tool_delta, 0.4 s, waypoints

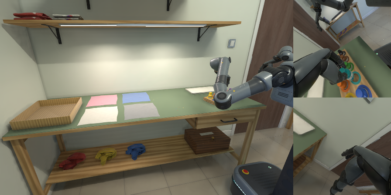R 1096 284 1330, 0 100 0, -17 0 98, 96, tips 17 -13 122, 29 106 123, 6 107 125, -18 107 121. L 621 348 1134, 0 100 1, -93 0 -37, 14, tips 17 -30 123, 25 -60 125, 6 -62 124, -13 -42 57. Base. Camera 489, -1 36 93, 100 2 0

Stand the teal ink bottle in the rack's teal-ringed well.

R500501500500500500500t500500500 L500500530500501500487t502482494i499510497m500509496r500499499 B500500500
